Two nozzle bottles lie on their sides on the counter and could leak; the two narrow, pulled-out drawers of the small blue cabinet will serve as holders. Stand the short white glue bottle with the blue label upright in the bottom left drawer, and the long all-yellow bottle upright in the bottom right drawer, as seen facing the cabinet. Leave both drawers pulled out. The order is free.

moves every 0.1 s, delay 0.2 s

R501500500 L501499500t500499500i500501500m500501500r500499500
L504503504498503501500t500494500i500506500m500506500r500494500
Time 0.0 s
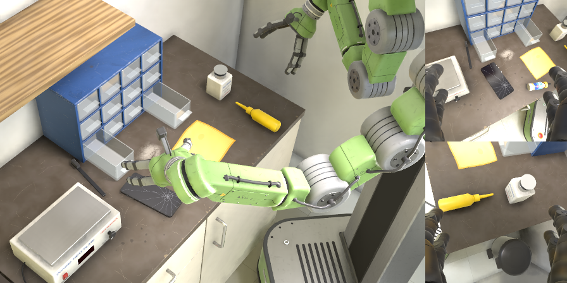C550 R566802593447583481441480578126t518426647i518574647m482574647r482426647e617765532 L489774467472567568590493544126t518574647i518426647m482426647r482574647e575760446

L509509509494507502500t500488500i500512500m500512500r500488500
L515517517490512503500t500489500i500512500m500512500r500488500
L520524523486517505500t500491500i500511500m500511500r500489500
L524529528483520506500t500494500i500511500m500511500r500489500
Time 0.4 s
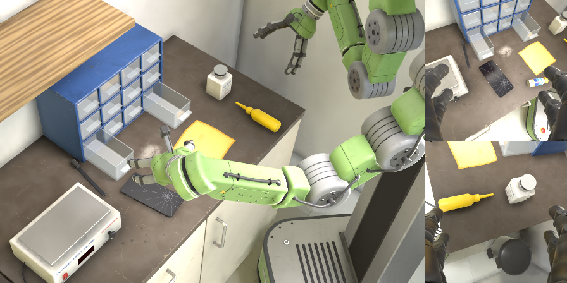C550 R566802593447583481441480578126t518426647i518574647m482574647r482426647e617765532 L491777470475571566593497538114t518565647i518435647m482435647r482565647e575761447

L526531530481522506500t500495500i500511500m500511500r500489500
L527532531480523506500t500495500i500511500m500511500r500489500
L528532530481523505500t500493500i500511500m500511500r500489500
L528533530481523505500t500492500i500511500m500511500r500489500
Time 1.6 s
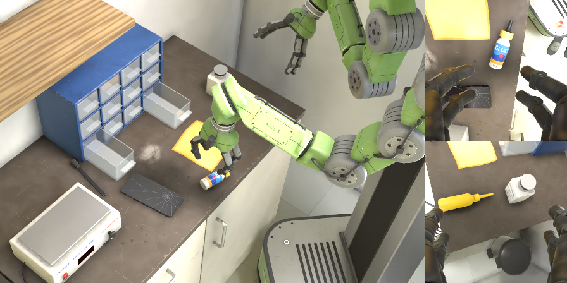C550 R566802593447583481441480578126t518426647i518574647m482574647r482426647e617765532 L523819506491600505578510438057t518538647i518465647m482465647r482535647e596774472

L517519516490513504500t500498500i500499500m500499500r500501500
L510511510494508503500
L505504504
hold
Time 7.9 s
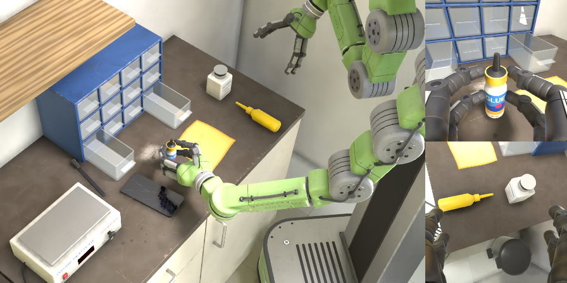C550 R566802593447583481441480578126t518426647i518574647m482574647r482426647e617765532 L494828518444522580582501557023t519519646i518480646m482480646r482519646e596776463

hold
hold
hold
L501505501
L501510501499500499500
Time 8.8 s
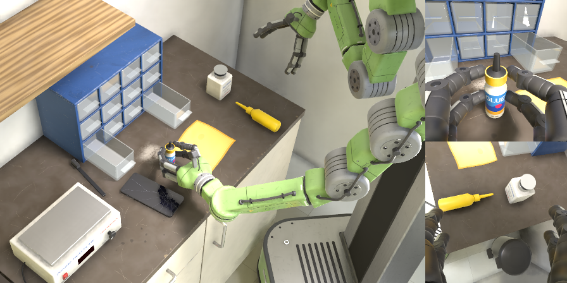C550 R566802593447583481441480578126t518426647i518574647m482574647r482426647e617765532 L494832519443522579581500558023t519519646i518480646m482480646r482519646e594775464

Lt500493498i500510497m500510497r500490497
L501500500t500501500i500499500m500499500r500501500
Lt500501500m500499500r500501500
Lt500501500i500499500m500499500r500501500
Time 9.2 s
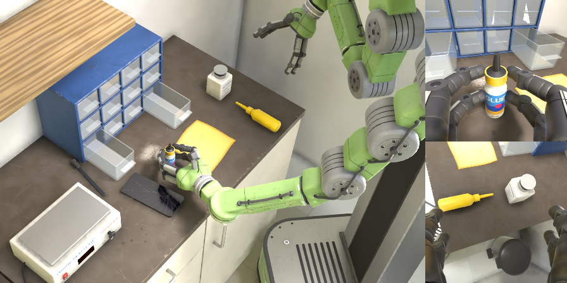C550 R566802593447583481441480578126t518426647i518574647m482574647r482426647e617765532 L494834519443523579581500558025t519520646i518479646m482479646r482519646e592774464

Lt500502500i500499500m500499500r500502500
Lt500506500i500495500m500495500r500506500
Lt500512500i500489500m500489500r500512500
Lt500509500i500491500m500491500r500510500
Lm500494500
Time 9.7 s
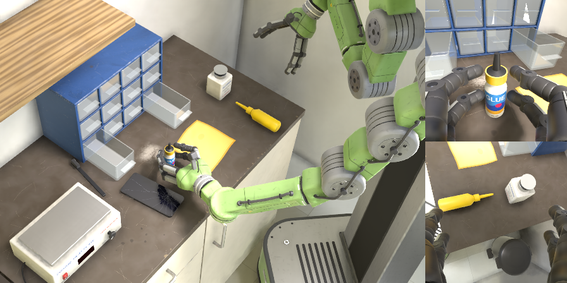C550 R566802593447583481441480578126t518426647i518574647m482574647r482426647e617765532 L494834519443523579581500558035t519526646i518475646m482475646r482524646e592774464

hold
hold
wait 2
L500496502496500497500i500501500m500501500r500499500
L499492503491500493500t500494499i500510498m500510498r500490498
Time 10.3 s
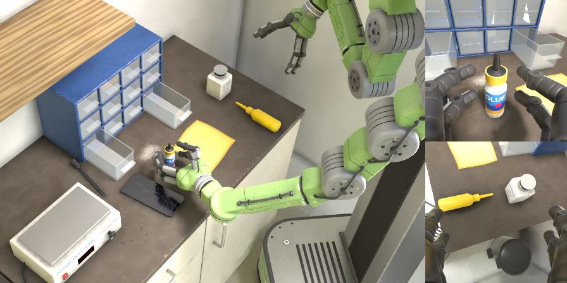C550 R566802593447583481441480578126t518426647i518574647m482574647r482426647e617765532 L494834519443523579581500558050t519533646i518467646m482467646r482533646e592774464

L498486505485500490500t500498500i500502500m500502500r500498500
L497483506482500488500t500495500i500507499m500507499r500493499
L496483505483499489500t500501501i500497501m500497501r500502501
L497487503485499490500r500502501
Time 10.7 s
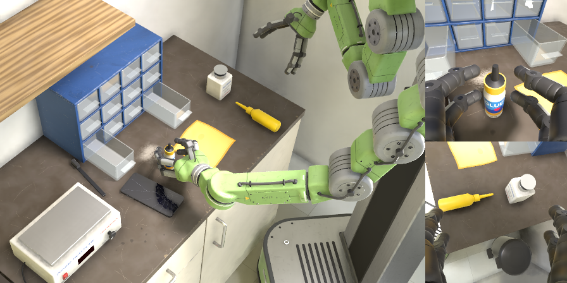C550 R566802593447583481441480578126t518426647i518574647m482574647r482426647e617765532 L493830521447541574581499558042t519530646i518472646m482472646r482528646e597776464

L498491502489500493500
L499494501494500496500t500497500i500503500m500503500r500498500
L500497500497500498500t500491500i500509500m500509500r500491500
L501498500499500499500t500496500i500502500m500502500r500498500
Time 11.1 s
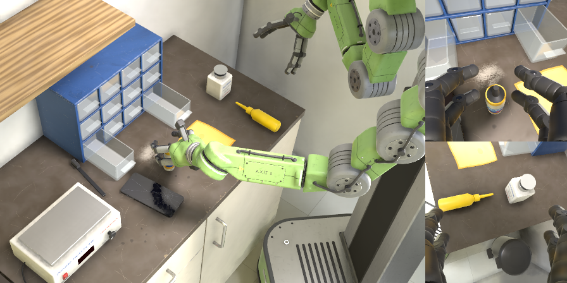C550 R566802593447583481441480578126t518426647i518574647m482574647r482426647e617765532 L492826522453560565581500559044t519530647i518470647m482470646r482529647e596775466

Lt500492498i500511497m500511497r500488497
Lt500498500i500502500m500502500r500498500
Lt500496501i500504501m500500501r500500501
Lt500497501i500502502m500498501r500502501
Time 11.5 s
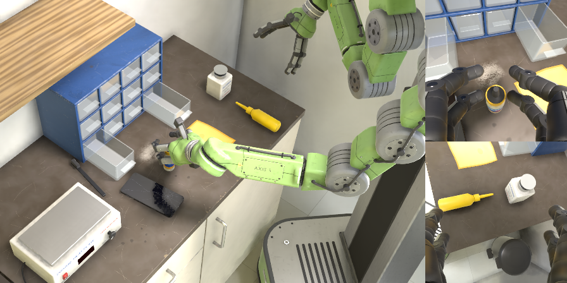C550 R566802593447583481441480578126t518426647i518574647m482574647r482426647e617765532 L492826522454562564581500559027t519521646i518479645m482478646r482522646e595775467

Lt500492497i500511496m500513496r500487496
Lt500482492i500527488m500529488r500470488
Lt500480491i500528486m500533486r500467485
Lt500490495i500515493m500528488r500472488
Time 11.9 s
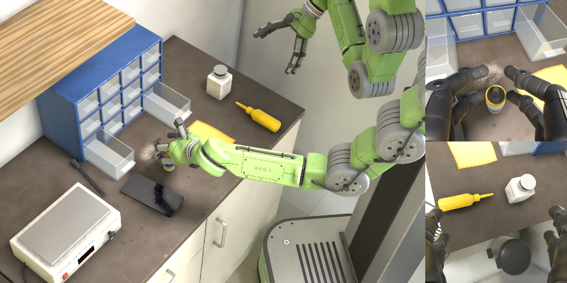C550 R566802593447583481441480578126t518426647i518574647m482574647r482426647e617765532 L492826522454562564581500559013t519515645i518486645m482478646r482521646e595775467

Lt500511505i500485507m500503501r500497501
Lm500504501
Li500486505
Lt500503501i500494501m500506499r500494499
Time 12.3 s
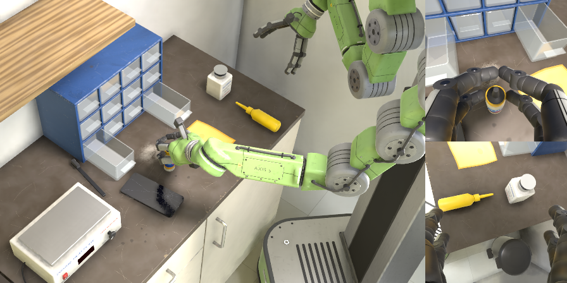C550 R566802593447583481441480578126t518426647i518574647m482574647r482426647e617765532 L492826522454562564581500559005t519512644i518491644m482478647r482521647e595775467

L501499500m500507499
L501493500m500508498r500493498
L501484500r500492498
L499473500500499500500m500509498r500491498
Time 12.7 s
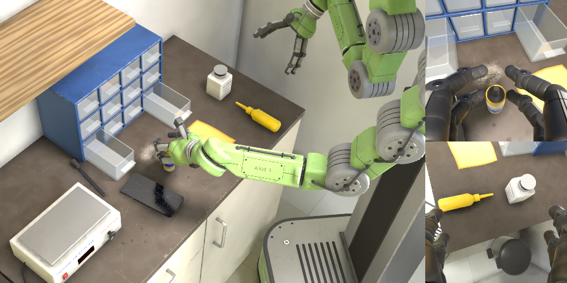C550 R566802593447583481441480578126t518426647i518574647m482574647r482426647e617765532 L492825522454562564581500559020t519518647i518482646m482478648r482522648e595775467

L497465500500498500500m500510497r500491497
L489458500500494500500r500490497
L480455500500489500500m500511497
L469460500500483500500m500512496r500489496
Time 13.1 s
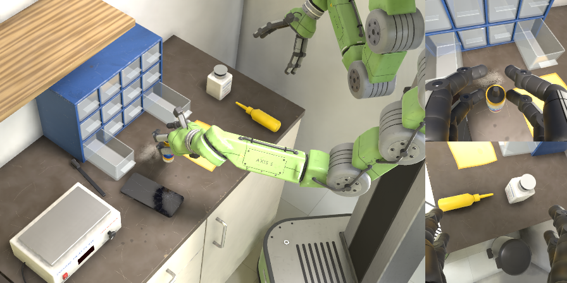C550 R566802593447583481441480578126t518426647i518574647m482574647r482426647e617765532 L491814522452562562579500561021t519518647i518482646m482478648r482521648e596775467

L460470499500478500500
L454484499500475500500m500513495r500488496
L451494499500473501500m500513495
L455504500500475501500m500514495r500487496
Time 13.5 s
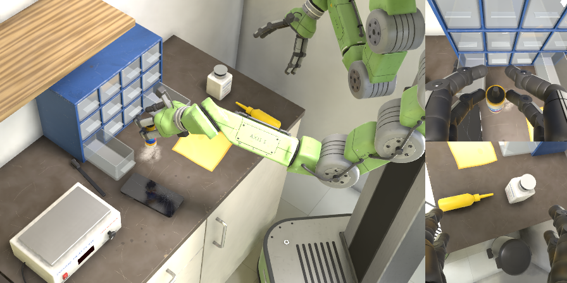C550 R566802593447583481441480578126t518426647i518574647m482574647r482426647e617765532 L476799521438562548561500579021t519518647i518482646m482479648r482521647e590771470

L461508500499478501500m500514495r500486496
L471510499499482501500m500515495
L480508500500487501500m500515494r500485495
L490505499500493500500m500516494
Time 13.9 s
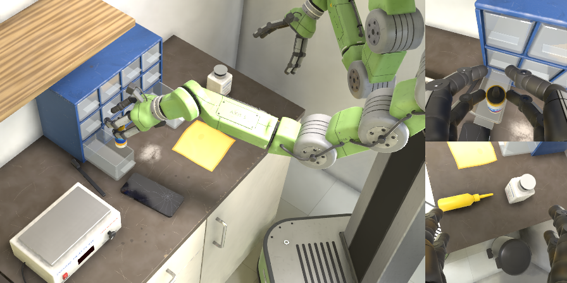C550 R566802593447583481441480578126t518426647i518574647m482574647r482426647e617765532 L459801520427562527535500594021t519518647i518482646m482479647r482521647e578764477

Lr500484495
Lm500516494r500483494
Lm500517494
Lr500482494
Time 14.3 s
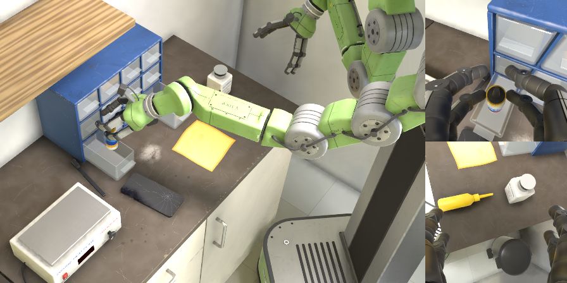C550 R566802593447583481441480578126t518426647i518574647m482574647r482426647e617765532 L453803520424562518523500597021t519518647i518482646m482479647r482521647e573759481

Lm500518494
L501504500m500518493r500481493
L501511499m500519493
L501519499r500480493
L502524499m500520493
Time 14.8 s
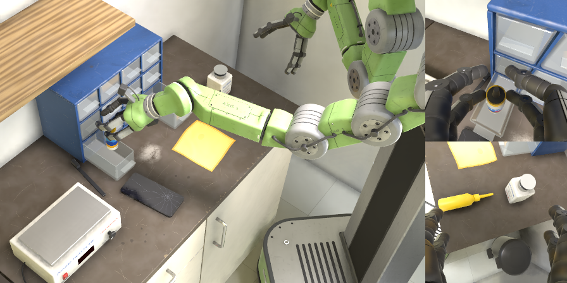C550 R566802593447583481441480578126t518426647i518574647m482574647r482426647e617765532 L453804520424562518523500597021t519518647i518482646m482479647r482521647e573759481

L502526499r500479493
L502525499499500500500m500521492r500479492
L501522499
L501517500r500478492
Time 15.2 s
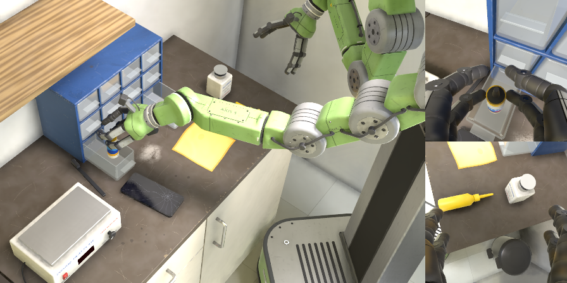C550 R566802593447583481441480578126t518426647i518574647m482574647r482426647e617765532 L453814520424562518523500597021t519518647i518482646m482479647r482521647e571759481

L502512499m500522492
L502508499m500522491r500477491
L502504499t500506500i500494501m500517493r500483493
Lt500512500i500489501m500510494r500490494
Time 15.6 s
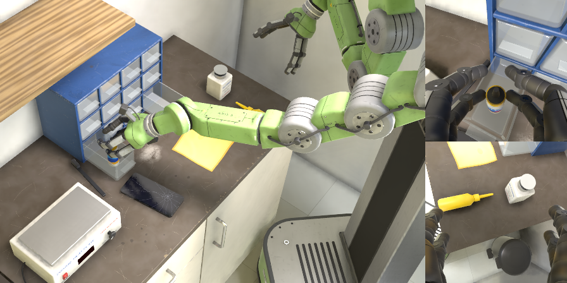C550 R566802593447583481441480578126t518426647i518574647m482574647r482426647e617765532 L453822520424562518523501597021t519518647i518482646m482479647r482521647e568756482

Lt500514500i500486500m500505495r500495495
Lm500503496r500498496
Lm500501497r500500498
Li500498500m500499498r500501499
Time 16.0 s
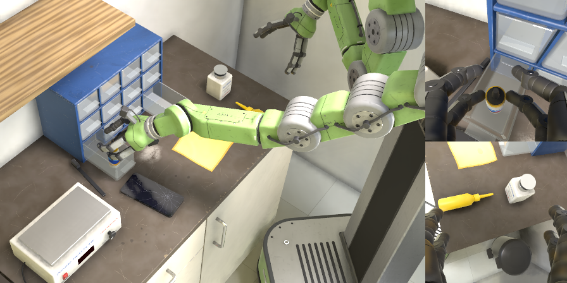C550 R566802593447583481441480578126t518426647i518574647m482574647r482426647e617765532 L453823519424562518523501597041t519529647i518472647m482478645r482521645e568756483

Lm500497500r500503500
Lm500496501r500504501
Lm500493503r500507502
Lm500492503r500508503
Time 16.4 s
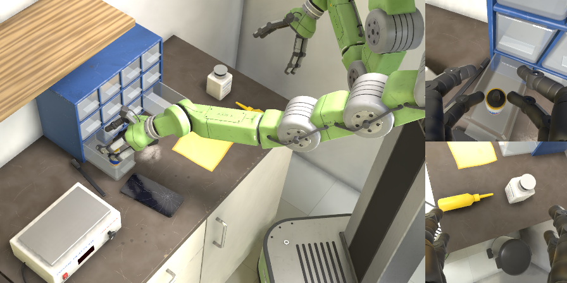C550 R566802593447583481441480578126t518426647i518574647m482574647r482426647e617765532 L453823520424562518523501597051t519533647i518467647m482477643r482523643e568756483

hold
Lr500504501
hold
R500501498501496500500t500505500i500495500m500495500r500505500 L504495499
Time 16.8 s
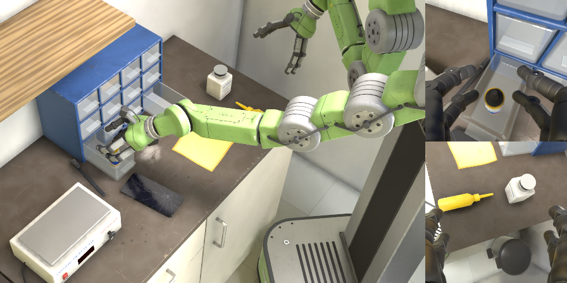C550 R566802593447583481441480578126t518426647i518574647m482574647r482426647e617765532 L453823520424562518523501597051t519533647i518467647m482469646r482531646e568756483

R498505496503490499500t500511500i500489500m500489500r500511500 L510488497
R495509493505481498500t500511500i500489500m500489500r500511500 L518481495
R492513490507473496500t500509499i500489499m500489499r500511499 L525474493
R490515488509468496500t500506500i500489500m500489500r500511500 L526472493
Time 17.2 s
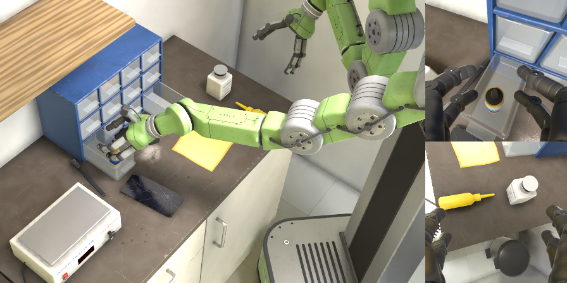C550 R566803592449583479436479574120t518432647i518568647m482568647r482432647e618765533 L454821519424562518523501597051t519533647i518467647m482468646r482533646e571759481

R489516488509466496500t500505500i500489500m500489500r500511500 L521476495
R489517487509465495500t500506500i500488500m500488500r500512500 L513485497
R488518486509464495500t500507500i500489500m500489500r500511500 L506494498
R488517486510464496500t500508500i500489500m500489500r500511500
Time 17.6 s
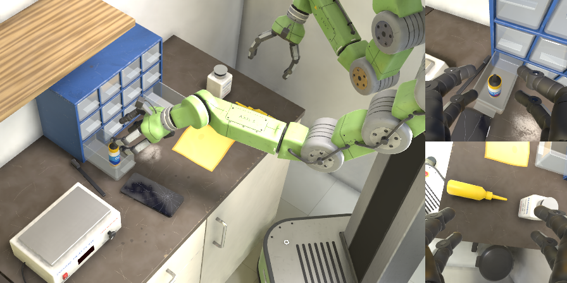C550 R562809588465589470410477537096t518442647i518554647m482554647r482446647e621768541 L464810517424562518523501597051t519533647i518467647m482468646r482533646e583767477

R488517486509464496500t500508500i500495500m500495500r500505500 L500499499
R489517486509464496500t500509500i500495500m500495500r500505500
R490517486509465496500t500509500e494511516 Le500499500
R490517485509466496500t500499500i500495500m500495500r500505500
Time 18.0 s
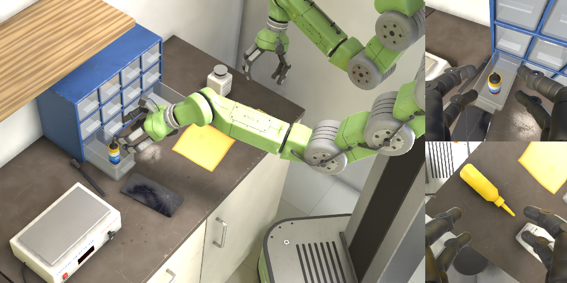C550 R557817582488595470403483483074t518452647i518541647m482541647r482459647e621771550 L465809517424562518523501597051t519533647i518467647m482468646r482533646e585768477

R490516486509467496500t500509499i500481497m500481497r500519497
R491514487508472497500t500504500i500499500m500499500r500501500
R493510490506478498500t500511498i500491498m500491498r500509498
R497506494504486498500t500499500i500509501m500509501r500491501
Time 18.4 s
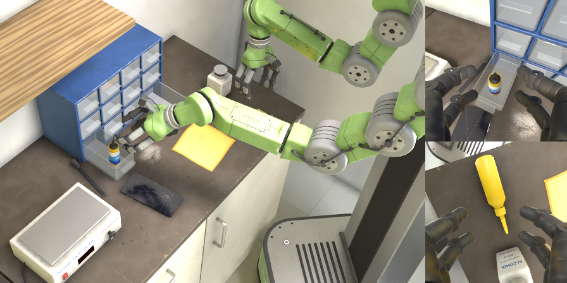C550 R553825576507598482423494436060t518458647i518534646m482534646r482466646e618775556 L465809517424562518523501597051t519533647i518467647m482468646r482533646e585768477

R499502497
R501500499500499500500t500496501
hold
hold
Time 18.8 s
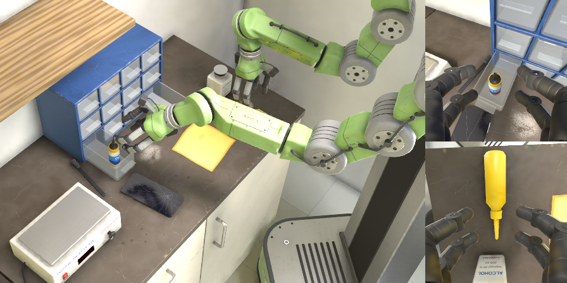C550 R551828574513599491439501421056t518463646i518535646m482535646r482465646e616776557 L465809517424562518523501597051t519533647i518467647m482468646r482533646e585768477

hold
R501499499
hold
R502499499
R502499499
hold
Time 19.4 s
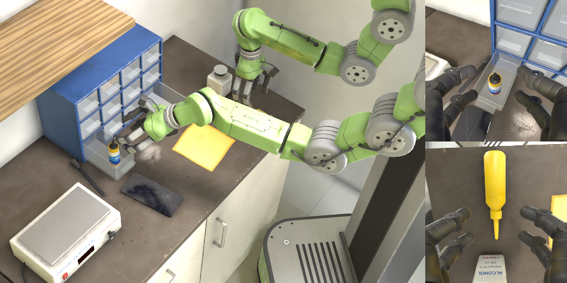C550 R551828574513599490439500421060t518462647i518538647m482538647r482462647e616776557 L465809517424562518523501597051t519533647i518467647m482468646r482533646e585768477

hold
R502507499t500505500i500495500m500495500r500505500
R503516498t500507499i500490499m500490499r500510499
R504523497500500501500t500502500i500498500m500498500r500502500
R504525496t500504499i500495499m500495499r500505499
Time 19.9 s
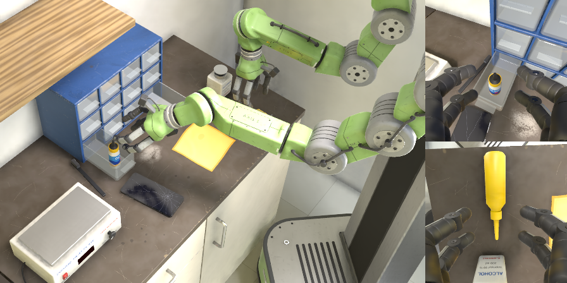C550 R552829574513599490439500421058t518463647i518537647m482537647r482463647e617776557 L465809517424562518523501597051t519533647i518467647m482468646r482533646e585768477

R504522497t500500501i500502500m500502500r500498500
R503516497
R502511498
R502507498
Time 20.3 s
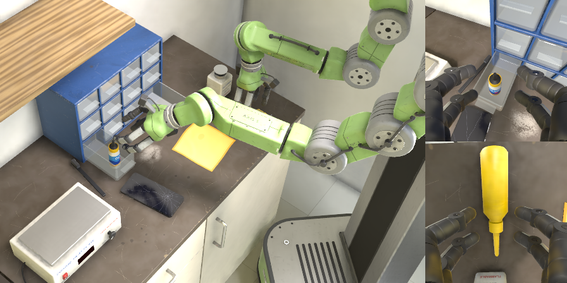C550 R553839573513599490439500421047t518468646i518531646m482531646r482469646e619778557 L465809517424562518523501597051t519533647i518467647m482468646r482533646e585768477

R501503499
hold
hold
Rt500504499i500498500m500498500r500502500
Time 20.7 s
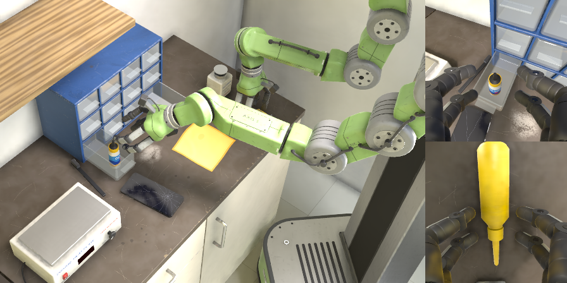C550 R553843572512599490439500421050t518467647i518533646m482533646r482467646e619778556 L465809517424562518523501597051t519533647i518467647m482468646r482533646e585768477

Rt500506499i500496500m500496500r500504500
hold
Rt500504500i500496500m500496500r500504500
Rt500504500i500496500m500496500r500504500
Rt500504500i500496500m500496500r500504500
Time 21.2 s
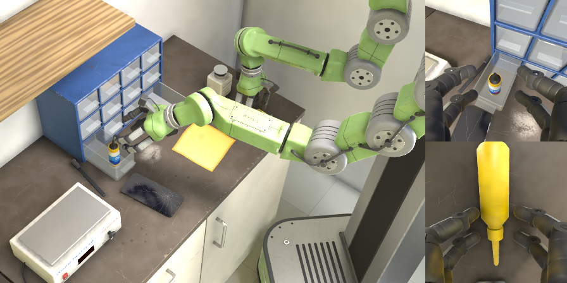C550 R553843572512599490439500421042t518472646i518530646m482530646r482470646e620778556 L465809517424562518523501597051t519533647i518467647m482468646r482533646e585768477

Rt500504500i500496500m500496500r500504500
Rt500504500i500496500m500496500r500504500
Rt500499500i500501500m500496500r500504500
Rm500496500r500504500
